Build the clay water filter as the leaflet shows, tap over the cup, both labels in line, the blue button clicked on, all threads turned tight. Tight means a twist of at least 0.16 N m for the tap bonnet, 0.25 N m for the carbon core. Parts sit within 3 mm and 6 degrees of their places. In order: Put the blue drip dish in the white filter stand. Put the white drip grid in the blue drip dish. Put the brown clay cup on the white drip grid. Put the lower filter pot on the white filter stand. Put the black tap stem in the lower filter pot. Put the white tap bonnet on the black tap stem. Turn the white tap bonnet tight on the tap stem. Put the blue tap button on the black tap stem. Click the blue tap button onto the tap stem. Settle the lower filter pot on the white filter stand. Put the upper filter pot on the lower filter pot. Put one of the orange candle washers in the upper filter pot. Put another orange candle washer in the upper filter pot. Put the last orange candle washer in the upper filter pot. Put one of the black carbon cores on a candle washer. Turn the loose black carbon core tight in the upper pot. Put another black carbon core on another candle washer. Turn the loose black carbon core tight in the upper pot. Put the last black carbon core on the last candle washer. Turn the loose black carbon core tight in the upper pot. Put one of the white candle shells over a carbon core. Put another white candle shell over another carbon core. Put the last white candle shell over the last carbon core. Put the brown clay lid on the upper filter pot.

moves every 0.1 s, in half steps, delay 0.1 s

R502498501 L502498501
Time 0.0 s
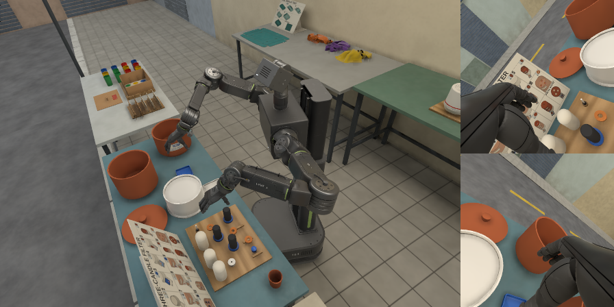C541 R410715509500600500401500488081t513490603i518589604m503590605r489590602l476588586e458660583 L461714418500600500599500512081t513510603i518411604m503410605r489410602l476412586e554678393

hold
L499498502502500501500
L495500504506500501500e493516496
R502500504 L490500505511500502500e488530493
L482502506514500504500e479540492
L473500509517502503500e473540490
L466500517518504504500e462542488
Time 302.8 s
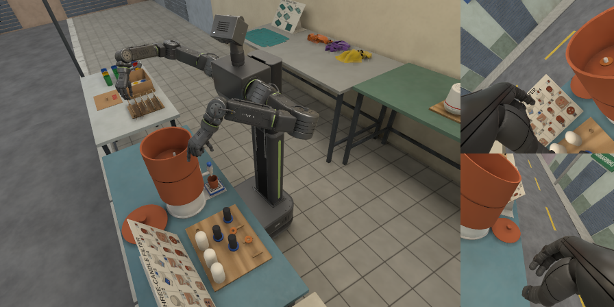C541 R347668571500600500481500402022t513522605i520557605m505556605r492534556l482533550e399640646 L452667442500600500588500547060t514510603i513412604m505464562r491466556l482467550e546642444

hold
B499496496
B497486484
B494472468
B491459452
L495492520 B488450441
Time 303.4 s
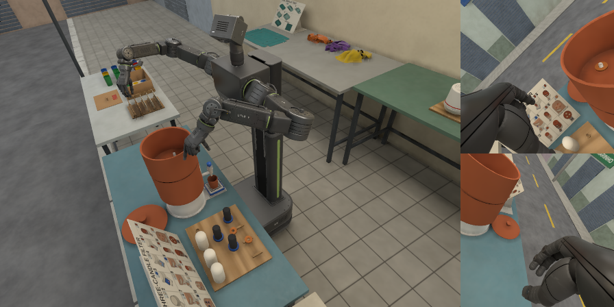C541 R346667581500600501476501403022t513522605i520557605m505556605r492534556l482533550e401640656 L446668447499600501590500543060t513511603i513411604m505464562r491466556l482467550e539642447

B486445436
B486445437
B488451444
B491462455
B494476471
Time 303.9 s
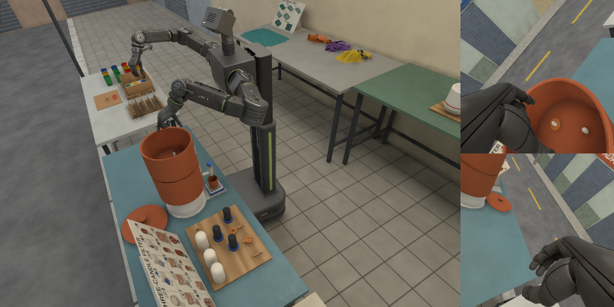C541 R344668645500600500456500410022t513522605i520557605m505556605r492534556l482533550e414640703 L413666493500600500597500522060t513511603i513411604m505464562r491466556l482467550e504642469

B497490487
hold
hold
hold
hold
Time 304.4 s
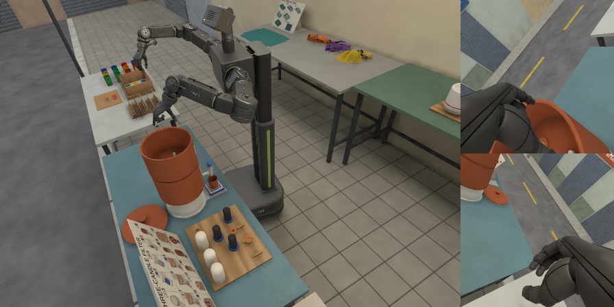C541 R346667656500600501451501413022t513522605i520557605m505556605r492534556l482533550e419640713 L407667501500600501598500517060t513511603i513411604m505464562r491466556l482467550e497642475

hold
hold
hold
hold
L514504459500494500500t500497501i500503501
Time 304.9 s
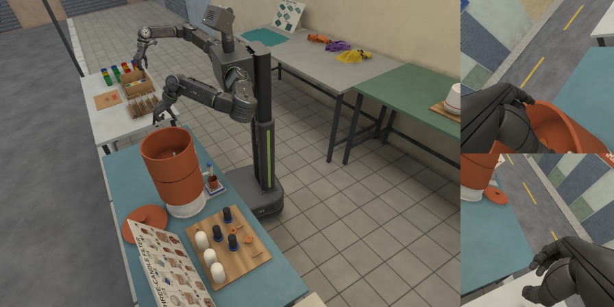C541 R346668658500600500451500413022t513522605i520557605m505556605r492534556l482533550e419640713 L407667503500600500599500517060t513511603i513411604m505464562r491466556l482467550e496642475

L525506422498490499500t500491501i500509501
L536508386499484497500t500489501i500512501
L542508373499482497500t499488500i500512500
L543510367498482496500t499489500i500511500
L541512366498480496500t500495500i500505500
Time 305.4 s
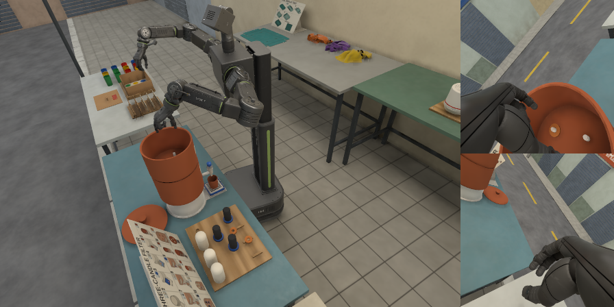C541 R346668658500600500451500413022t513522605i520557605m505556605r492534556l482533550e419640713 L411668487501600500597499524043t513500605i513424605m505464562r491466556l482467550e503648475

L541510366498480496500t500494500i500505500
L540510367497480498500t500493500i500505500r500500499
L542510368497482498500t500499500i500502500r500499500
L543512367497480498500t500498500i500503500
L545516368496478495500i500499500
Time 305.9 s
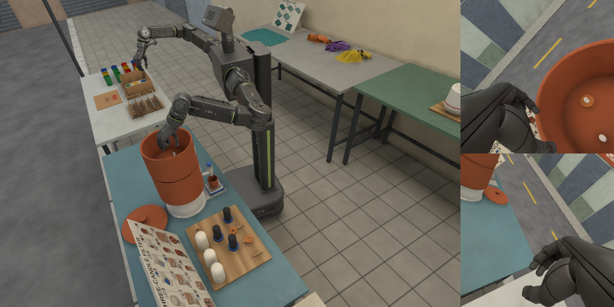C541 R346668657500600500451500413022t513522605i520557605m505556605r492534556l482533550e419640713 L420670459503600500593497537029t513490605i513433605m505464562r491466555l482467550e510653476

L547524371496476495500t500499500
L552536379496470495500
L558550388496466495500i500499500r500501500
L562566404495460492500
Re498498499 L566578421494456491500e517524506
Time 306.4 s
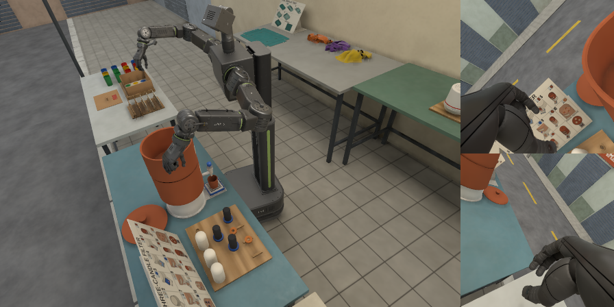C541 R346668657500600500451500413022t513522605i520557605m505556605r492534556l482533550e419640713 L431678430507600500583495556029t513490605i513432605m505464562r492466556l482467550e511654476

L565588444494452491500
L564596465495452492500
L561600486495452492500
L561604500495454492500
L559606511495452492500
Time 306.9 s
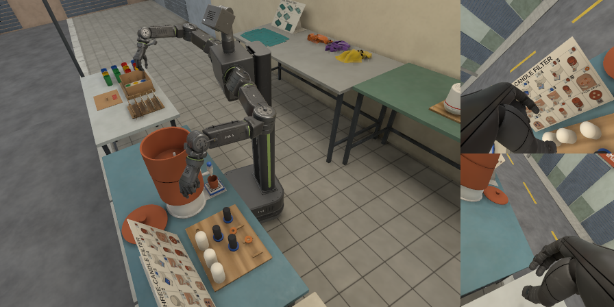C541 R346667657500600500451500413022t513522605i520557605m505556605r492534556l482533550e419639713 L443695421512599500562492578030t513490605i513432605m505464562r492467556l482467550e516659478

L559608518495454492500
L557608522495452492500
L556606523495454492500e508494503
L554606522495452492500e493484496
L554604522497454493500e483476489
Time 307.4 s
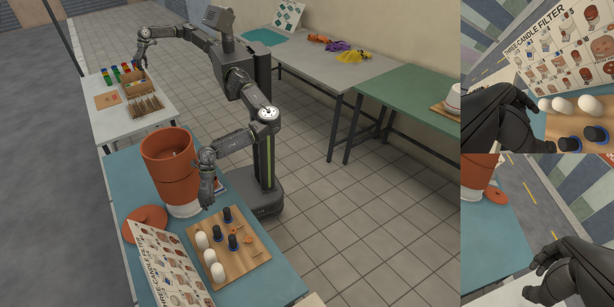C541 R346667657500600500451500413022t513522605i520557605m505556605r492534556l482533550e419639713 L456720424518598502528493596030t513490605i513432605m505464562r492467556l482467550e521661480

L550600522497452493500
L543592518497452493500
L536584513497452493500
L533580511496452491500
L528576508496454491500
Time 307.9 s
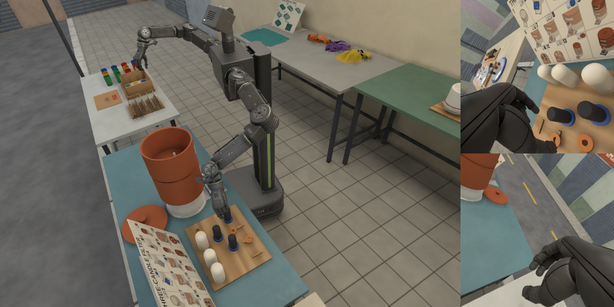C541 R346667657500600500451500413022t513522605i520557605m505556605r492534556l482533550e419640713 L465739428521597506496494600030t513490605i513432605m505464562r492467556l482467550e516658478

L524574508496454491500
L522578507497454493500e412522490
L520586505497454493500e413538495
L517594506497462493500
L513596506498474496500
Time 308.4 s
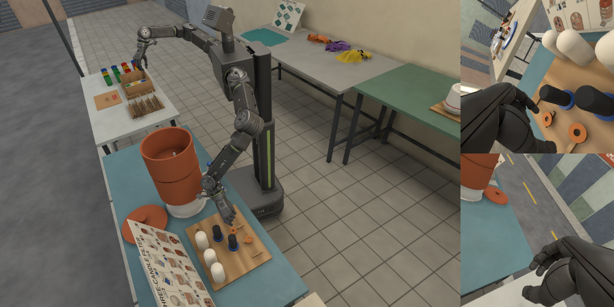C541 R346667657500600500451500413022t513522605i520557605m505556605r492534556l482533550e419639713 L470756429524596512463497593030t513490605i513432605m505464562r492467556l482467550e499661475

L507580504498486499500
L503560502
L501534503500498500500
hold
hold
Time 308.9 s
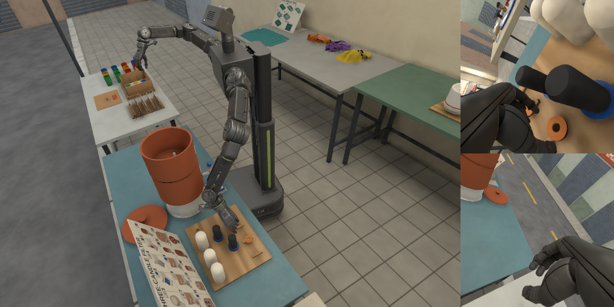C541 R346667657500600500451500413022t513522605i520557605m505556605r492534556l482533550e419639713 L472772430524596515452499588030t513490605i513432605m505464562r492467556l482467550e486671476

L502500501
hold
hold
L502510501500506500500
L501520503500512500500
L501528503500512500500
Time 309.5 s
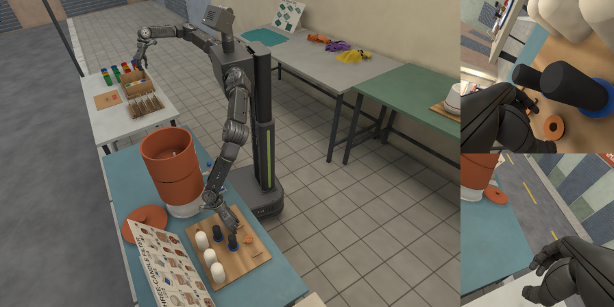C541 R346667657500600500451500413022t513522605i520557605m505556605r492534556l482533550e419639713 L472773430525596514453499588030t513490605i513432605m505464562r492467556l482467550e486672476

L502528501
L502524501
L502518501
hold
hold
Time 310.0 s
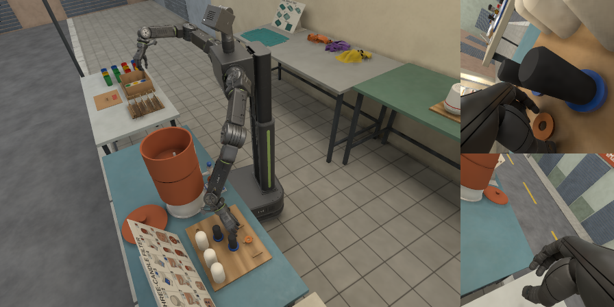C541 R346668657500600500451500413022t513522605i520557605m505556605r492534556l482533550e419639713 L472779430525596513457499590029t513490605i513432605m505464562r492467556l482467550e484676478

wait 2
Lt500497500i500503500
Lt500492500i500508500
Lt500498500i500502500
Lt500494499i501507499m500500499r500499498l500500499
Lt500493499i501508499m500500497r500500497l500500498
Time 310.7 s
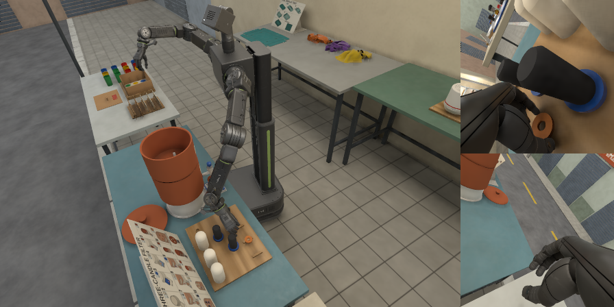C541 R346668657500600500451500413022t513522605i520557605m505556605r492534556l482533550e419639713 L472779430525596513457499590024t513485605i512434605m505464562r492467556l482467550e483676478

hold
Li501506500m500500497r500500498l501500498
Lt500495499i501506499m500500497r500500498l501500498
Li501507499r500500498
Lm500500497r500500498l500500498
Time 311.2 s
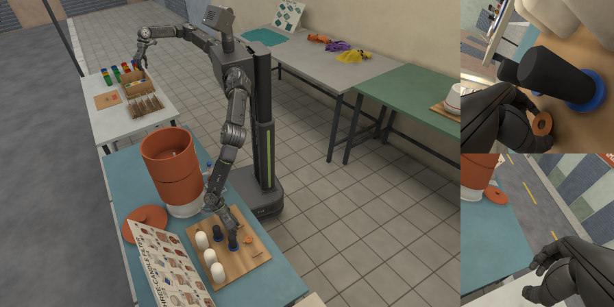C541 R346668657500600500451500413022t513522605i520557605m505556605r492534556l482533550e419639713 L472779430525596513457499590018t513482604i513438605m505464558r492466552l483467547e483676478

Lm500499498
L502478501r500499498
L502436501l500499499
L502394501500504500500i501505500
L502368501502510501500t500496500i500504500r500499500
L503360502503520502500i500505500
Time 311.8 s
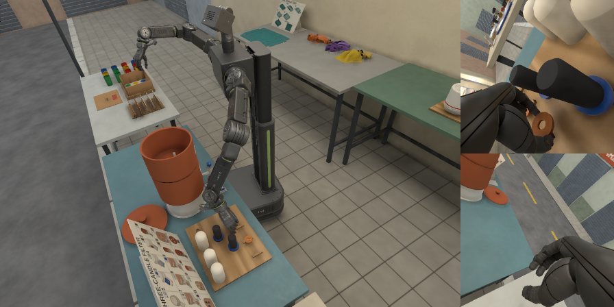C541 R346668657500600500451500413022t513522605i520557605m505556605r492534556l482533550e419639713 L472768430526596513458499591019t513482604i513439605m505463555r492466549l482466545e493666475

L502356501508530503500t501494500i501507499
L499356502508540503500t501492499i501507499
L493358500510544504500i501507499r500500499
L485364498508548505500
L473374495508548505500
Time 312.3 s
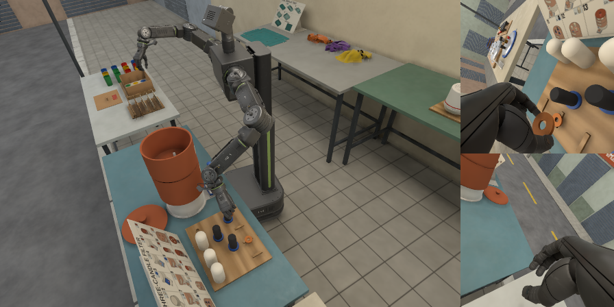C541 R346667657500600500451500413022t513522605i520557605m505556605r492534556l482533550e419639713 L471741430526596511478494597018t513482605i513439606m505463555r492465550l482466545e512657477

L459386493510548504500
L449396492510548504500
L438404490510548504500
L431412490510548506500
L426416489510548506500
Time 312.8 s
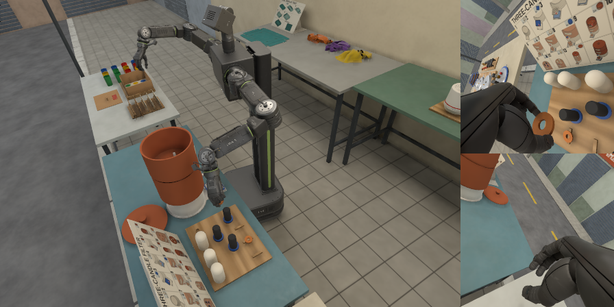C541 R346668657500600500451500413022t513522605i520557605m505556605r492534556l482533550e419639713 L462718428527596509513487598018t513482605i513439606m505463555r492465549l482466545e521654479

L425418488508548505500
L425418488508548505500t500494499
L425420488508548505500t500495499i500505499r500500501
L424420493508548505500m500500501l500500501
L425420500508548505500
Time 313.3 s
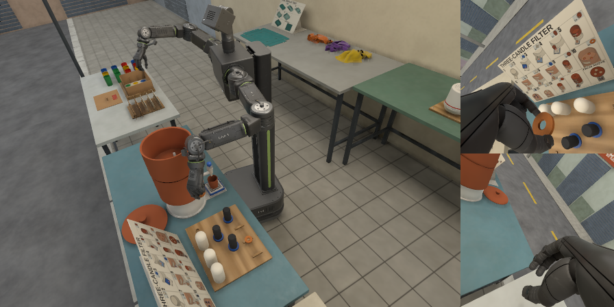C541 R346667657500600500451500413022t513522605i520557605m505556605r492534556l482533550e419639713 L446701425526596507546482587018t513482605i513439606m505463555r492465549l482466545e514654477

L425420510508548505500
L426422520508548505500
Re499500497 L428424533510548506500e443478493
L427426549510550506500e449466499
L432428568508548505500e460452501
